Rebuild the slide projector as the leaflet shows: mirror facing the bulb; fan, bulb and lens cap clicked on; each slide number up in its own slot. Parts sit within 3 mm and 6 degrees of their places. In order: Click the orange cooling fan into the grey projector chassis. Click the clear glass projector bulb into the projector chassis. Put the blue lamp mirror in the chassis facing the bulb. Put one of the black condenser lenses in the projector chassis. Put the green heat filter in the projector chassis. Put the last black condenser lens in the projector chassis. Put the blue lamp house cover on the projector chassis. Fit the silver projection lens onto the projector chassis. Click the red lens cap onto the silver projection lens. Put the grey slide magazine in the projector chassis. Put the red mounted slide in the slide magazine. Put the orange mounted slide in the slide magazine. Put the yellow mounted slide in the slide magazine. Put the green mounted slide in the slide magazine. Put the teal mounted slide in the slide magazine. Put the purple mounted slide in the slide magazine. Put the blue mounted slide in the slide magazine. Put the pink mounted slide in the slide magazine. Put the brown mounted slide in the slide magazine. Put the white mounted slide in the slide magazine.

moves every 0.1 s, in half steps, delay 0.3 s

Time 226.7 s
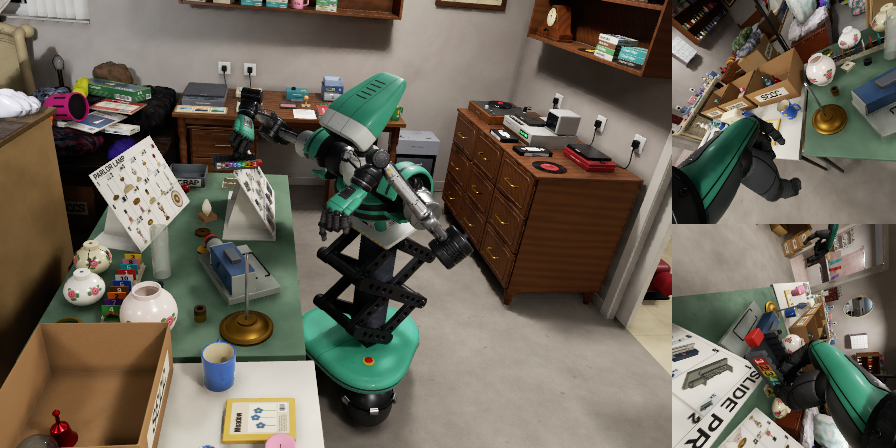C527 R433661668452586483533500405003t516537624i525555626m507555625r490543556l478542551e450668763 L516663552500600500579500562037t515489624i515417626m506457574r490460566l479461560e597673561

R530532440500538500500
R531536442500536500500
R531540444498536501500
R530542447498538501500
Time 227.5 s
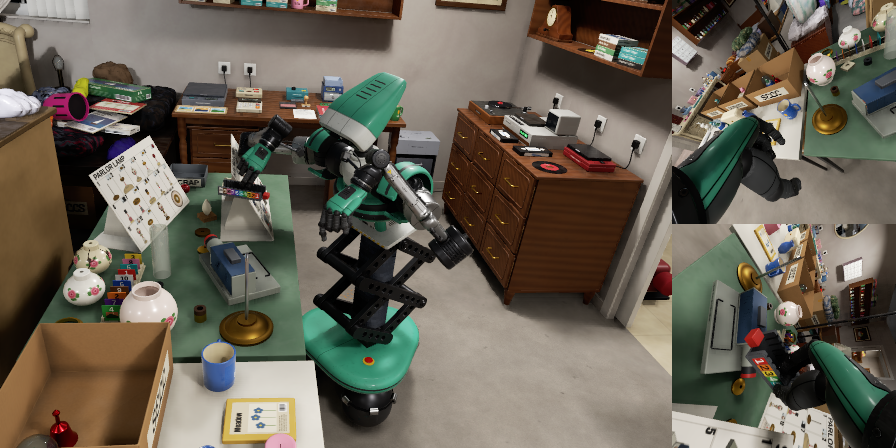C527 R445676644451586511478499403003t516537624i525555626m507555625r490543556l478542551e436672726 L516663552500600500579500562037t515489624i515417626m506457574r490460566l479461560e597673561

R529554448498536501500e507468417
R527556450498536501500e515468416
R527556450499536498500e520466417
R528554451499536498500e526472415
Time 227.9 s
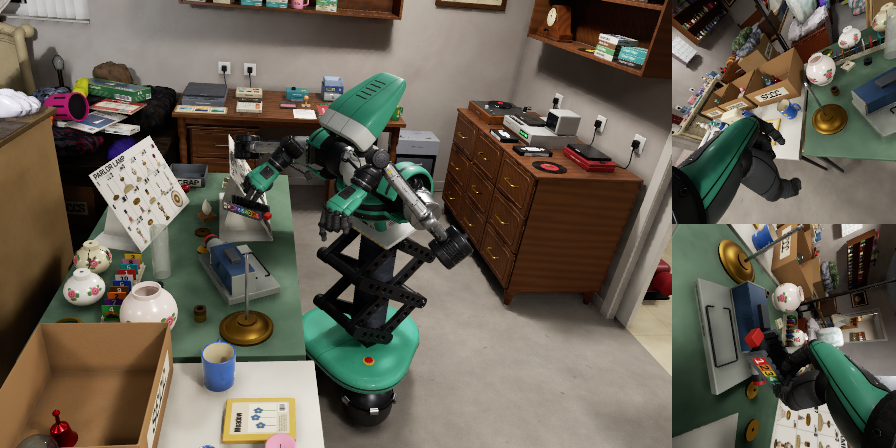C527 R452688633455586524453500412003t516537624i525555626m507555625r490543556l478542551e436665708 L516663552500600500579500562037t515489624i515417626m506457574r490460566l479461560e596673561

R527552452499536498500e532476416
R524548455498536501500e535474424
R522544459498536501500e539476428
R519534468500530500500e535480444
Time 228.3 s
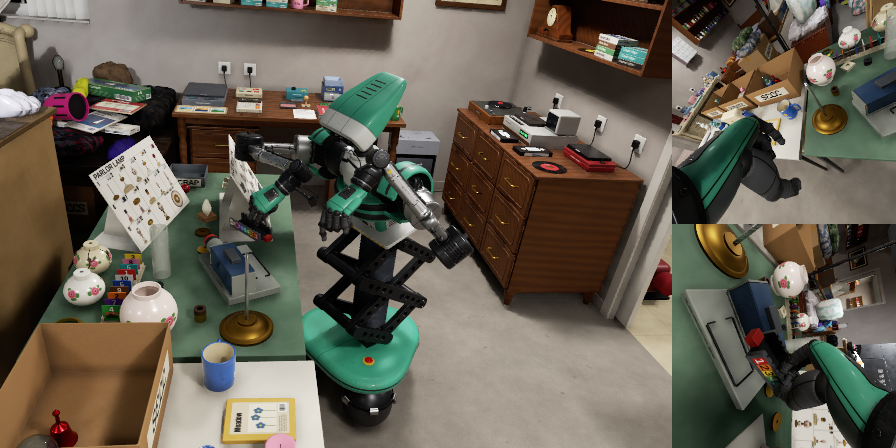C527 R458700623464587535431500428003t516537624i525555626m507555625r490543556l478542551e442659690 L516663552500600500579500562037t515489624i515417626m506457574r490460566l479461560e596673561

R513524478499522498500e527484462
R506510488e514490482
hold
hold
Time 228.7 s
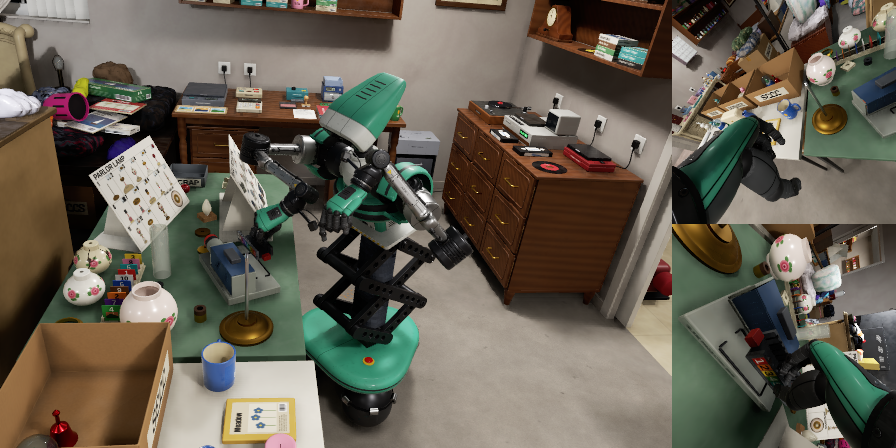C527 R462709615473586543415500447003t516537624i525555626m507555625r490543556l478542551e449655678 L516663552500600500579500562037t515489624i515417626m506457574r490460566l479461560e596673561

hold
hold
hold
hold
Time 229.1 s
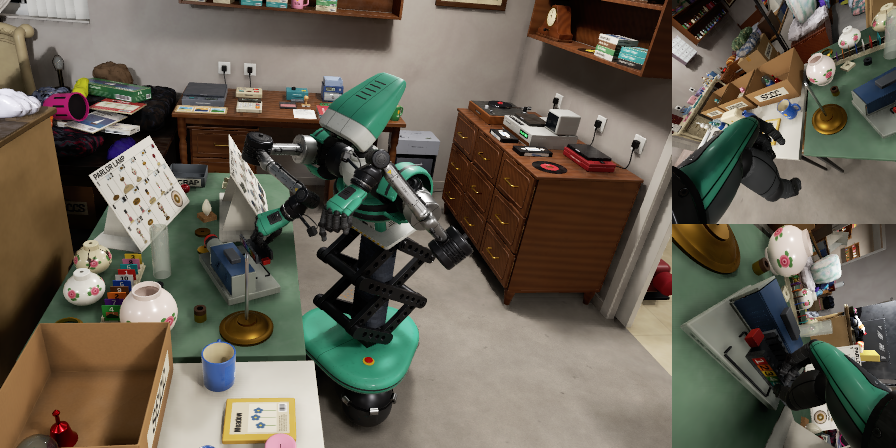C527 R463709615475587542414500449003t516537624i525555626m507555625r490543556l478542551e450655677 L516663552500600500579500562037t515489624i515417626m506457574r490460566l479461560e596673561

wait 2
R488510497498498494500e494492512
R480522493496498488500e492490516
R484534495496498491500e494500509
R494542499e497514500
R501540502e499516496
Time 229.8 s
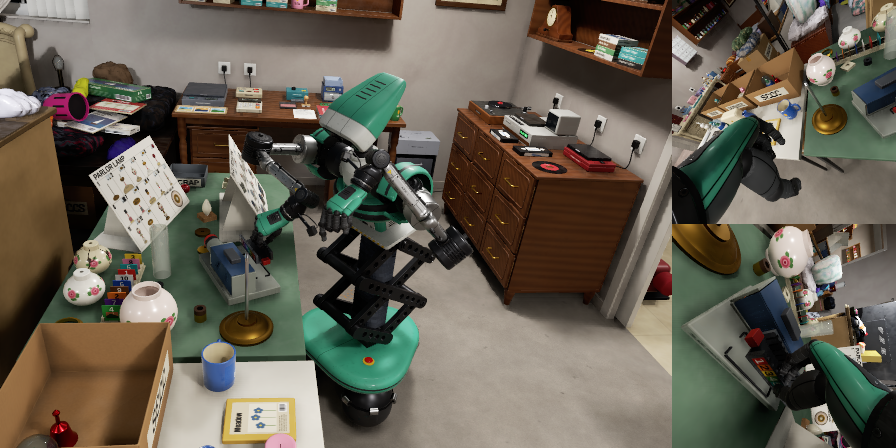C527 R462710614476588542414501448003t516537624i525555626m507555625r490543556l478542551e449654678 L516663552500600500579500562037t515489624i515417626m506457574r490460566l479461560e596673561

R500528500
R498518501
R497510502
R494504502
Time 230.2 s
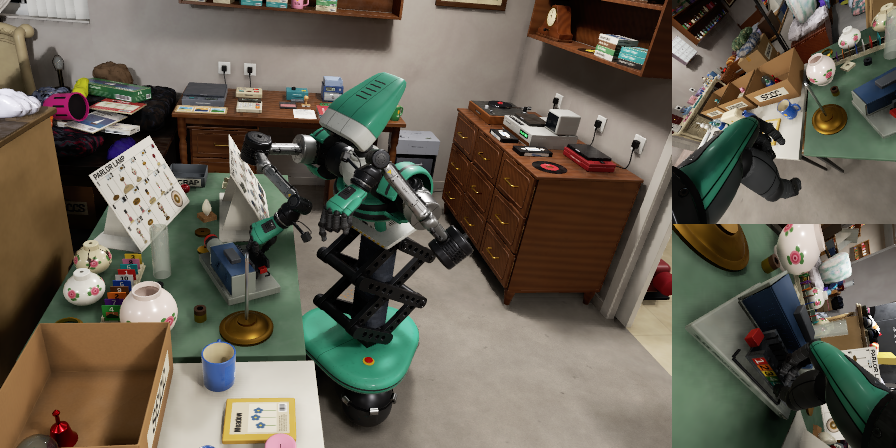C527 R460719613479589540415504447003t516537624i525555626m507555625r490543556l478542551e448656679 L516663552500600500579500562037t515489624i515417626m506457574r490460566l479461560e596673561

R492502503498500501500
R497504502498500507500
R501508502498500514500
R504512502498500517500
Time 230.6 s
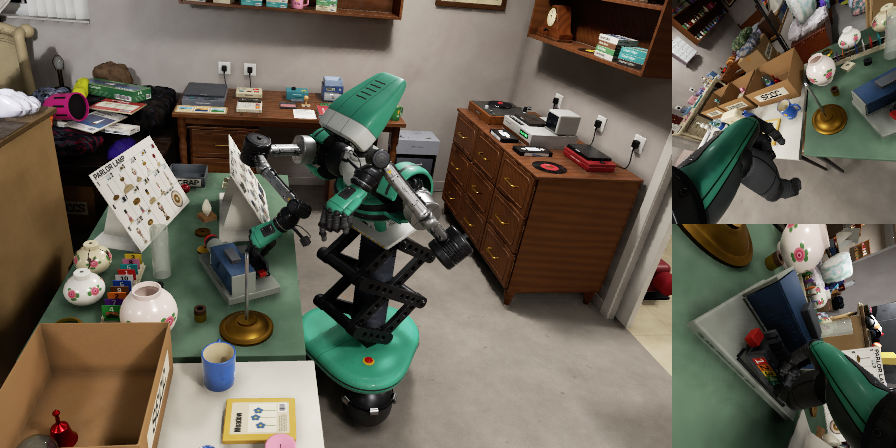C527 R459721614479589540415503447003t516537624i525555626m507555625r490543556l478542551e448657679 L516663552500600500579500562037t515489624i515417626m506457574r490460566l479461560e596673561

R504512502496500515500
R504510502498500511500
R503506500
R503502500
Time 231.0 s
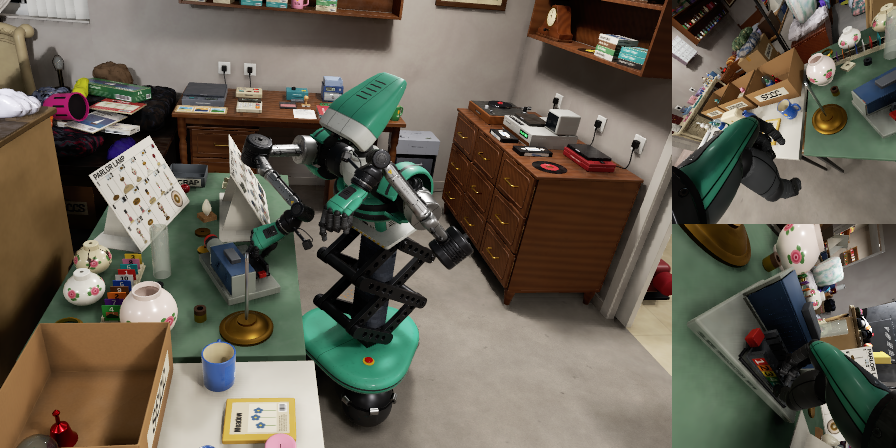C527 R459723614471588538415495447003t516537624i525554626m507554625r490543556l478542551e449658677 L516663552500600500579500562037t515489624i515417626m506457574r490460566l479461560e596673561

hold
hold
hold
Rt502510497i498495498m499495498
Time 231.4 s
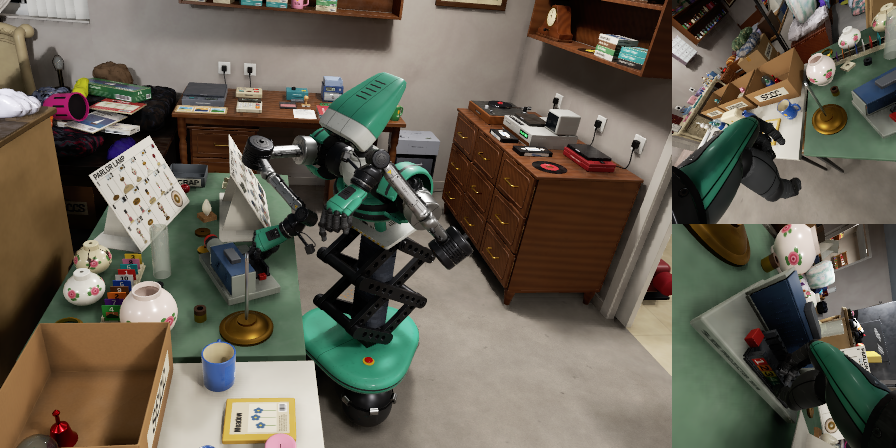C527 R460724614468587538415492448002t516537624i525554626m507555625r490543556l478542551e450658676 L516663552500600500579500562037t515489624i515417626m506457574r490460566l479461560e596673561

Rt501500500i500499500m500499500
Rt500499500i500501500m500501500
Rt500498500i500501500m500501500
Rt500498500i500502500m500502500
Rt500498500i500503500m500503500
Rt500495500i500507500m500506500r500499504l501498502
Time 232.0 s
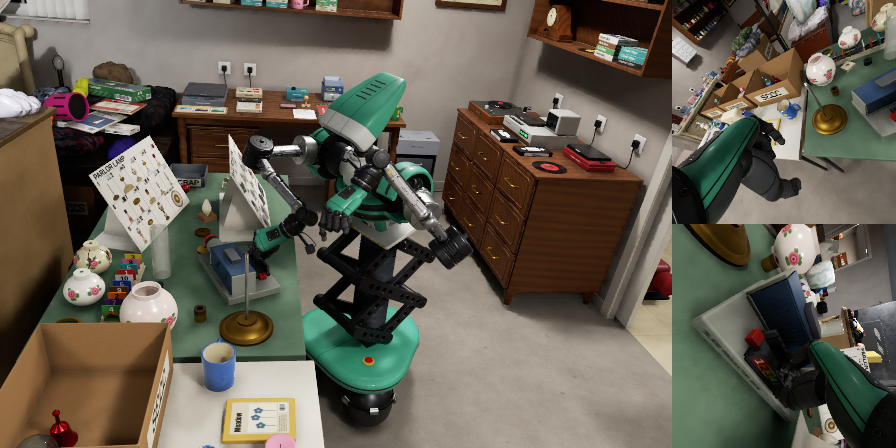C527 R460724614468587538415492447006t515535625i525556626m507556626r490543556l478542551e450658676 L516663552500600500579500562037t515489624i515417626m506457574r490460566l479461560e596673561

Rt500497500i499506500r500499503l501498503
Rr500498507l501498506
Ri499501500r500499504
hold
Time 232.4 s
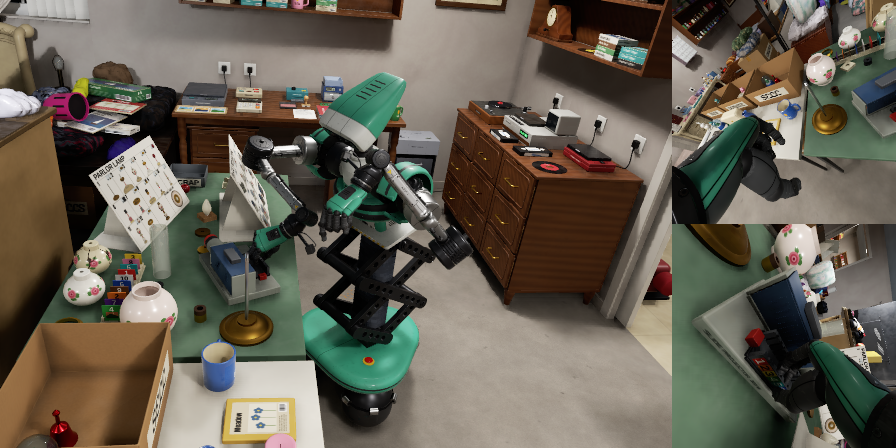C527 R460724614468587538415492447016t515531625i525562626m507562626r490542558l478540553e450658676 L516663552500600500579500562037t515489624i515417626m506457574r490460566l479461560e596673561

Rr500500502l500500502
Rr500500502
Rr500500502l500500502
R500490500r500500502
R500474500
R500456500
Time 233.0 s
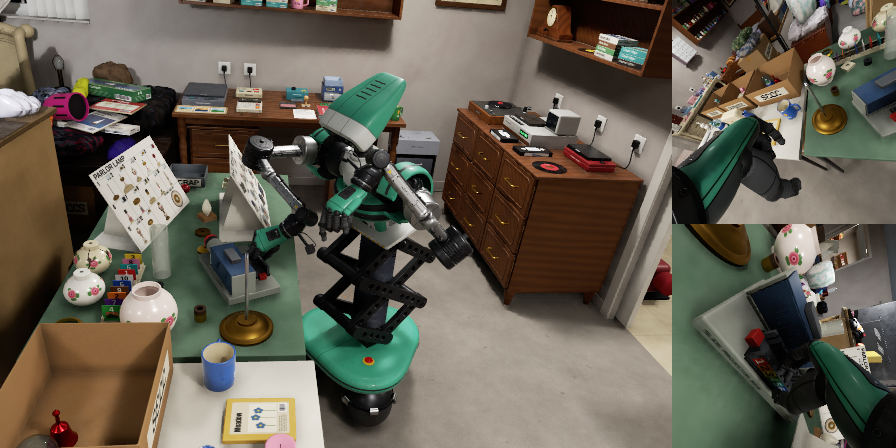C527 R460724614468587538415492447017t515531625i524563626m507563626r490541564l478539558e450658676 L516663552500600500579500562037t515489624i515417626m506457574r490460566l479461560e596673561

R500442500e503462508
R500444500e508450507
R500456500e508456507
R501474502e505476504
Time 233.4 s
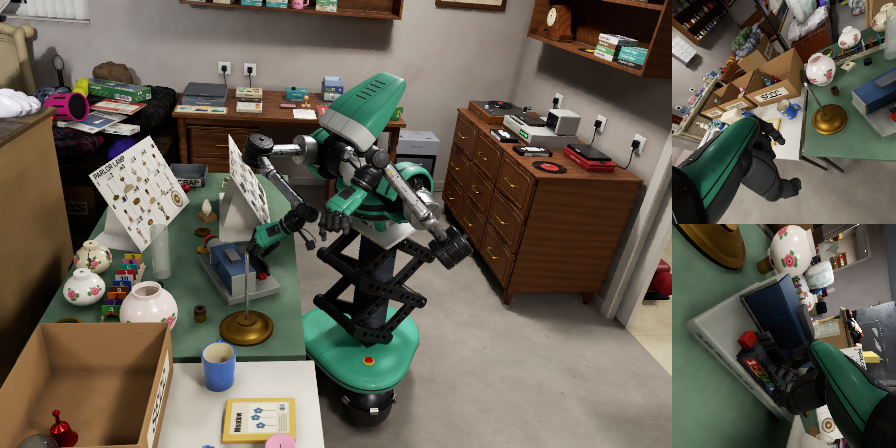C527 R460718614468587538415492447017t515531625i524563626m507563626r490541566l478539560e450653677 L516663552500600500579500562037t515489624i515417626m506457574r490460566l479461560e596673561

Re503492500
hold
hold
hold
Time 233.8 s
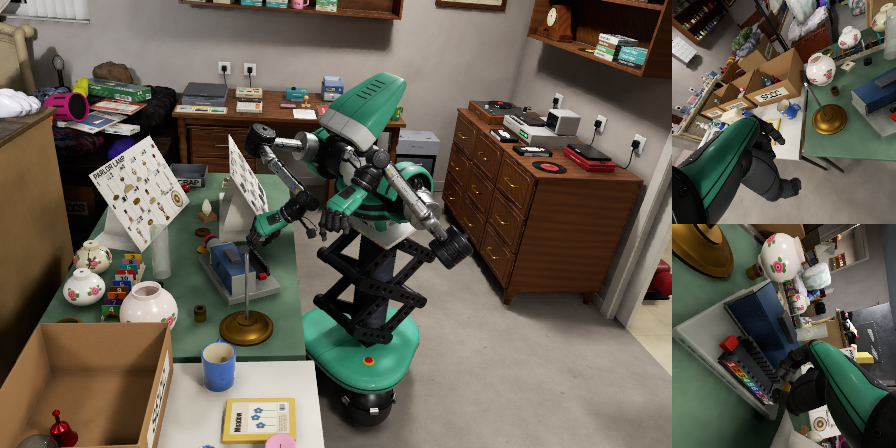C527 R460710614468587538415492447017t515531625i524563626m507563626r490541566l478539560e451647678 L516663552500600500579500562037t515489624i515417626m506457574r490460566l479461560e597673561

Rt500499500i500502500m500500499
Rt499490502i499512502m499493494
Rt499475502i496527502m498482476
Rt500464499i494535498m499481460
Rt501469497i494528496m500492462
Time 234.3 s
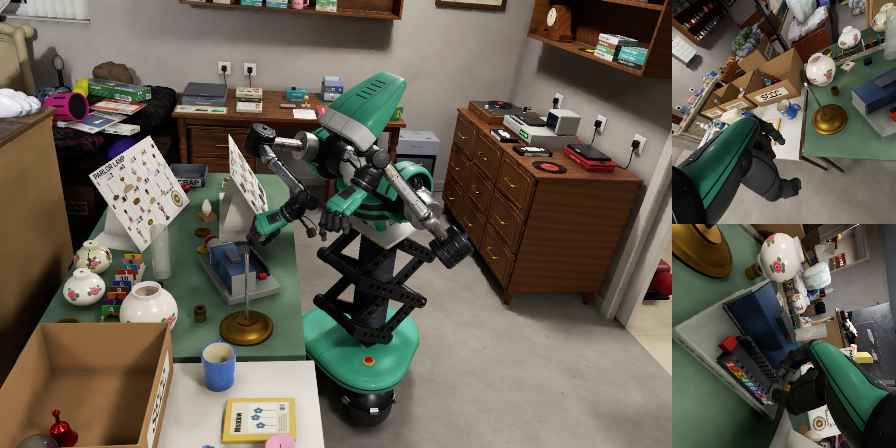C527 R460710614468587538415492447021t515528625i524567627m506561624r490541566l478539560e451647678 L516663552500600500579500562037t515489624i515417626m506457574r490460566l479461560e597673561

Rt500480496i495516496m501499478
Rt500491498m501499491
Rm501499495
hold
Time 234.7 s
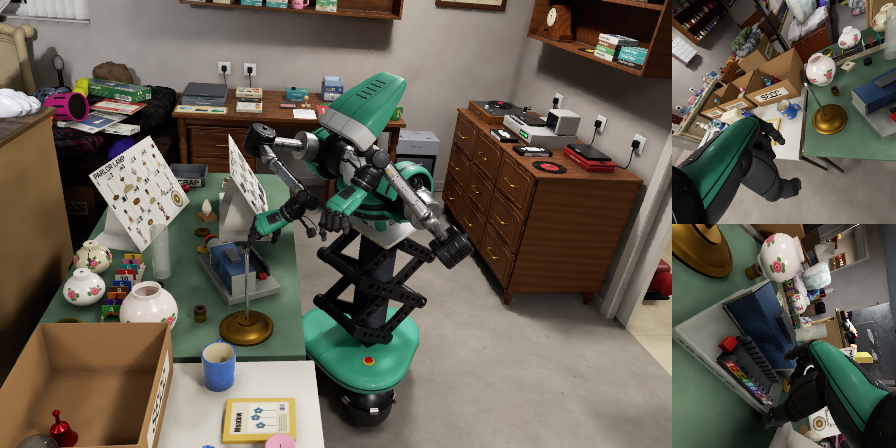C527 R460710614468587538415492447068t515491624i517604624m506544580r490541566l478539560e451647678 L516663552500600500579500562037t515489624i515417626m506457574r490460566l479461560e597673561

R492492499t500510501i500495501m500501498
R478482497t500516502i500489502
R456466495497500500500t500515501i500489501
R435450494496498498500t500512500i500488500
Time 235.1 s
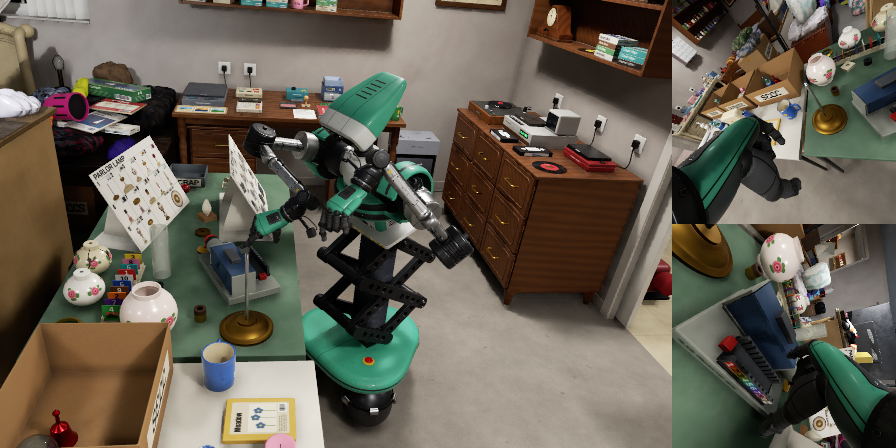C527 R459710614468587538415492447068t515490623i515604624m506543575r490541566l478539560e451647678 L516663552500600500579500562037t515489624i515417626m506457574r490460566l479461560e597673561

R421442492496498498500t500504500i500489500e486472541
R416440488496498498500t500505500i500495500
R419444489493496498500t500502500
R424448489493496498500t500508500i500495500m500500499r500500499l501500499
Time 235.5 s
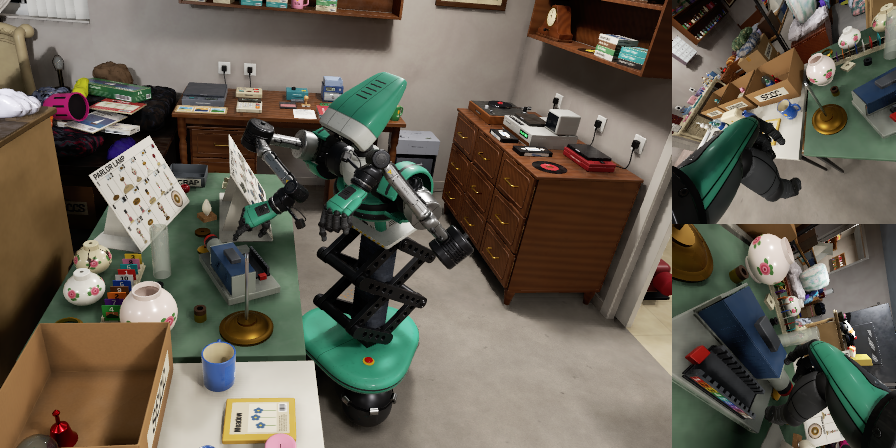C527 R449702612468588536416492447045t515506625i516590625m506543574r490541566l478539560e449645683 L516663552500600500579500562037t515489624i515417626m506457574r490460566l479461560e597673561

R440458493493498498500t500500499i500498500m500500499r500500501l501500500
R459472496494498499500t500503500i500495500r500499500
R476484498t500498500i500501500m500500501r500500501
Rm500500501
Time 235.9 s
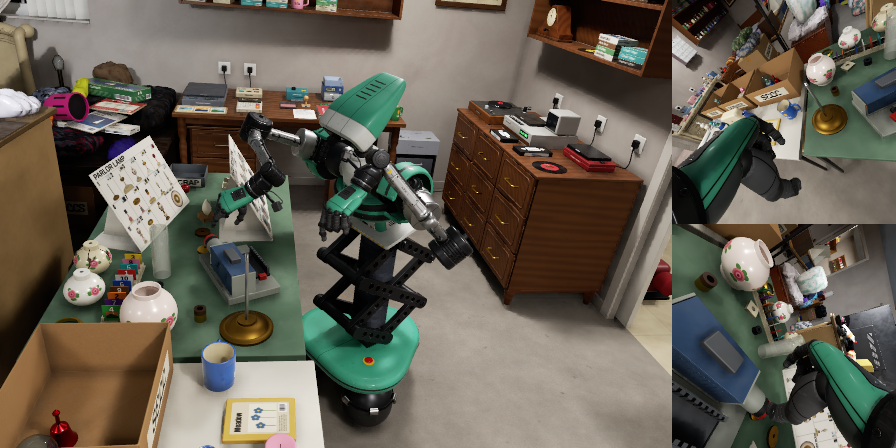C527 R432690610470590532417491445037t515512625i516584626m506544574r490541565l479539559e446641690 L516663552500600500579500562037t515489624i515417626m506457574r490460566l479461560e596673561

hold
hold
hold
B501502499
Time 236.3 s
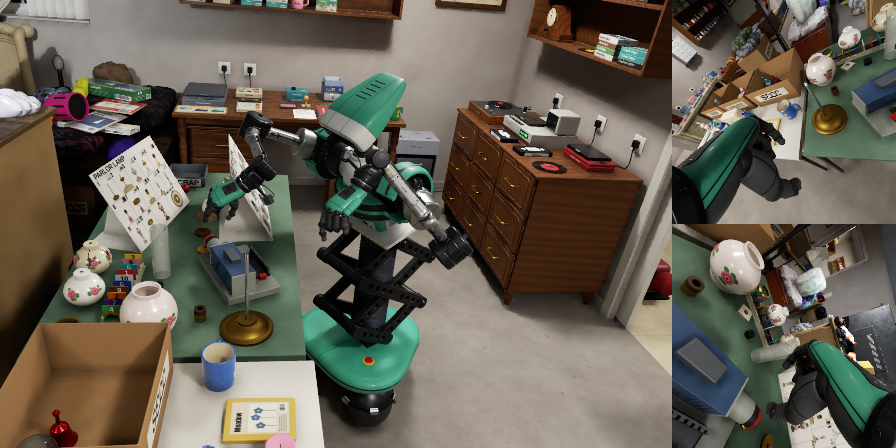C527 R428687609470590530417490445038t515511624i515584626m506543574r490540566l479539560e446641692 L516663552500600500579500562037t515489624i515417626m506457574r490460566l479461560e596673561

B502507495
B505516490
B508524484
B511532479
B513539475
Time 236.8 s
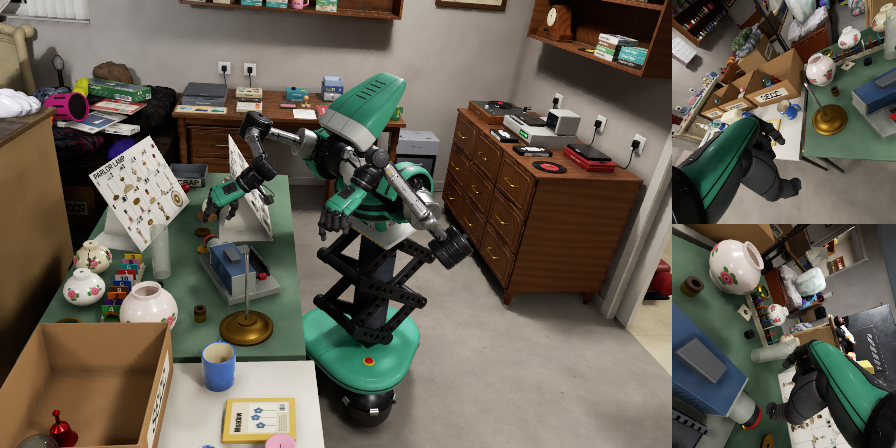C527 R428687609470590530416490446038t515510624i515584626m506543575r490540566l479539560e447641691 L515663551500600500579500561037t515489624i515417626m506457574r490460566l479461560e596673557

B516546470
B518552466
B520557462
B522561460
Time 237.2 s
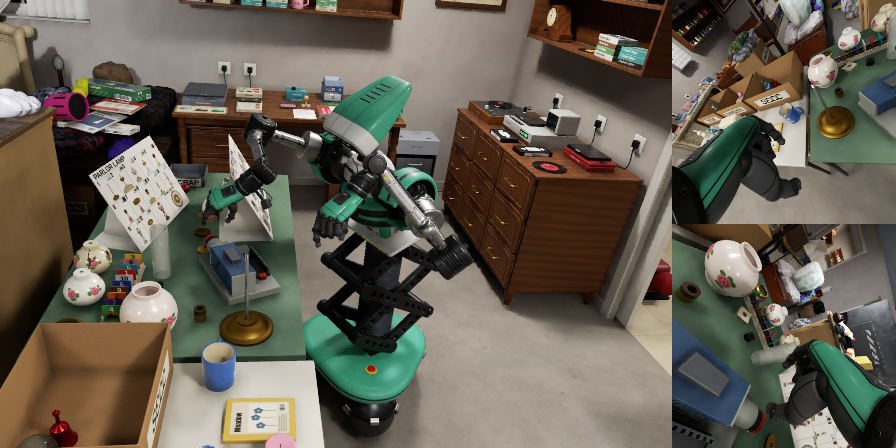C527 R428687603472590532413490451038t515510624i515584626m506543575r490540566l479539560e452641683 L511663539500600500583500556037t515489624i515417626m506457574r490460566l479461560e591673539

B524565458
B524567456
B524567455
B525567455
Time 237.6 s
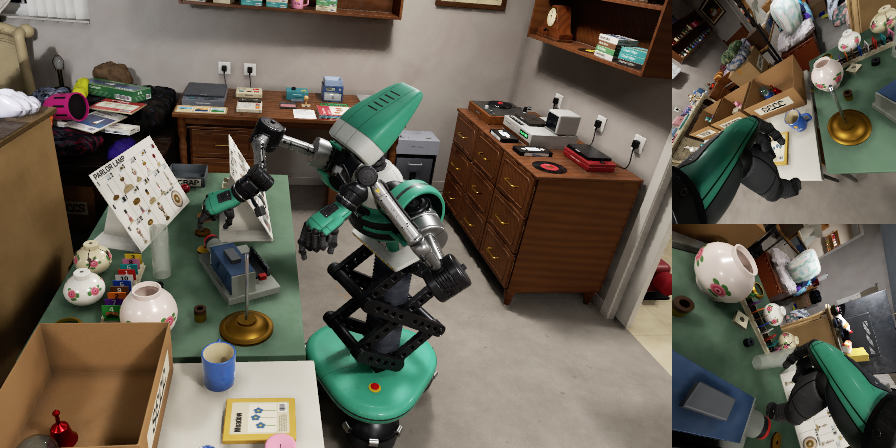C527 R427687593476590535408490462038t515510624i515584626m506543575r490540566l479539560e460641670 L502663521500600500589500546037t515489624i515417626m506457574r490460566l479461560e581673510

B525567456
B523565458
B521561460
B520557462
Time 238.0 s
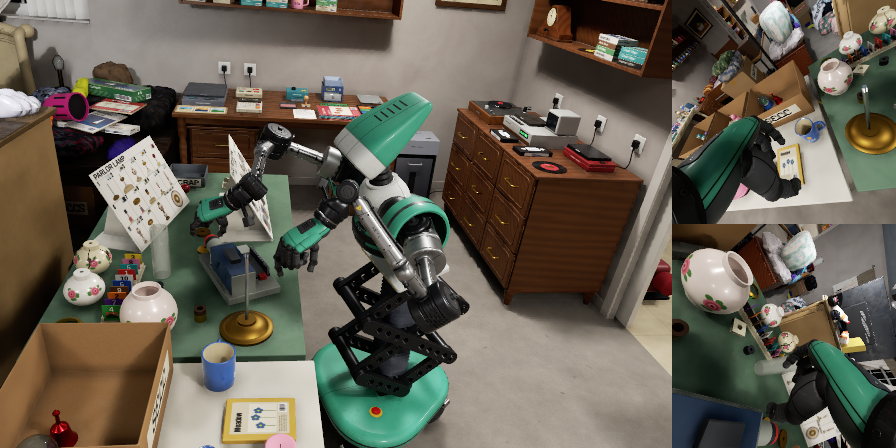C527 R424687583480590538404490474038t515510624i515584626m506543575r490540566l479539560e467641654 L489663501500600500594500534037t515489624i515417626m506457574r490460566l479461560e566673480

B519552466
B516546470
B513539474
B511532479
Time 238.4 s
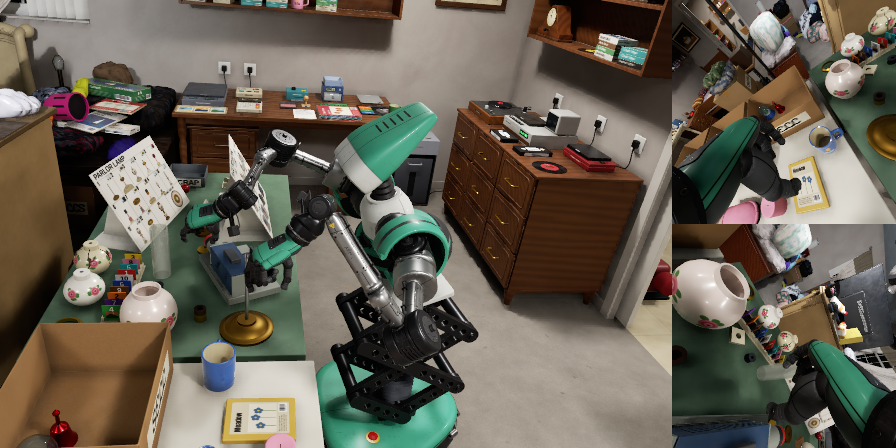C527 R421687574484590540402490484038t515510624i515584626m506543575r490540566l479539560e471641643 L477663486500600500597500524037t515489624i515417626m506457574r490460566l479461560e554673461

B508524484
B505516489
B503508495
hold
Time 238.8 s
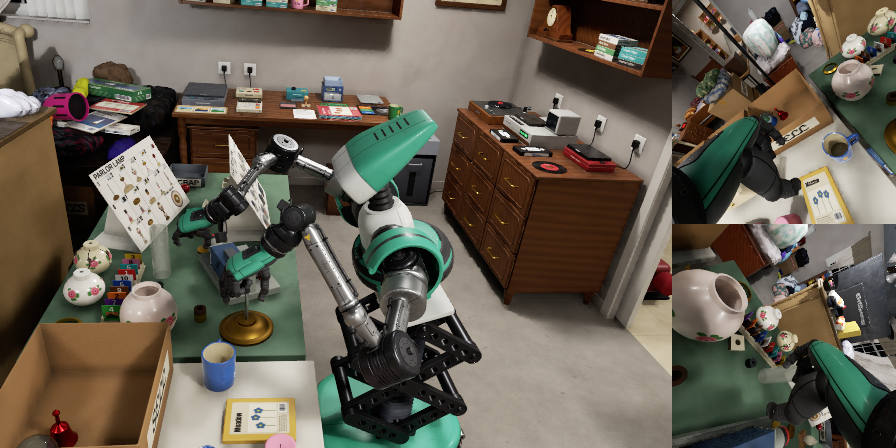C527 R417687568488590541401490492038t515510624i515584626m506543575r490540566l479539560e473641633 L467663475500600500599500516037t515489624i515417626m506457574r490460566l479461560e541673445

hold
hold
hold
hold
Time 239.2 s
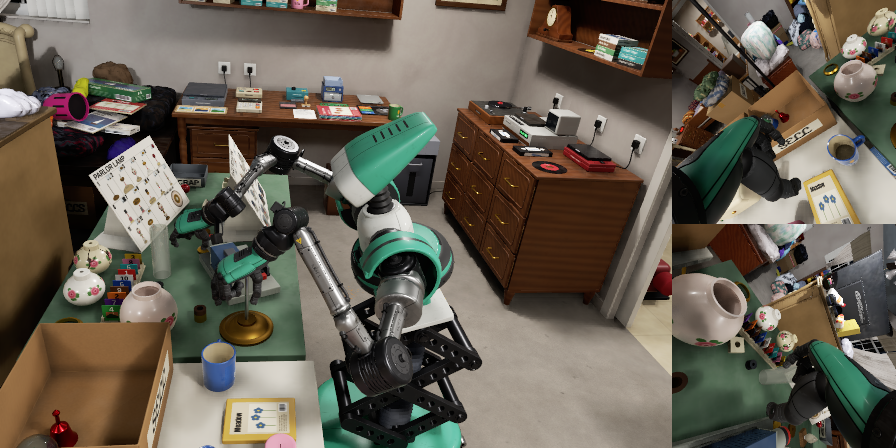C527 R416687567489590541401490494038t515510624i515584626m506543575r490540566l479539560e473641630 L464663473500600500599500514037t515489624i515417626m506457574r490460566l479461560e538673441

hold
hold
B500502500
B501508502
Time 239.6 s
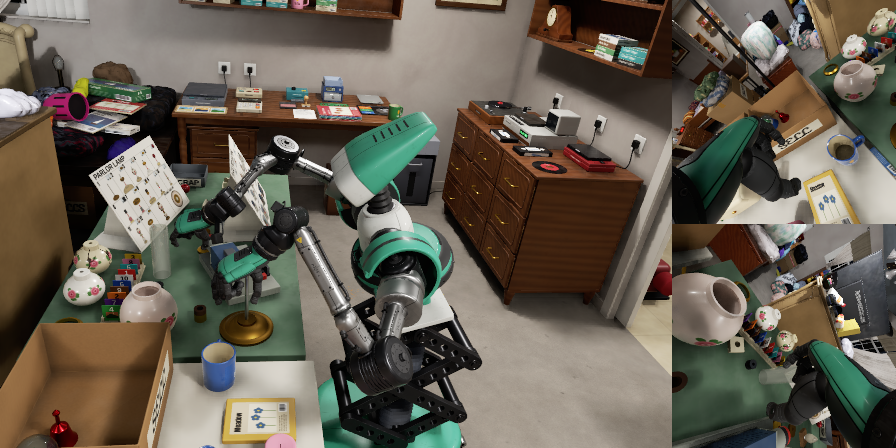C527 R417687567489590541401490494038t515510624i515584626m506543575r490540566l479539560e473641630 L464663473500600500599500514037t515489624i515417626m506457574r490460566l479461560e538673441

B501513503
B501512502
hold
hold
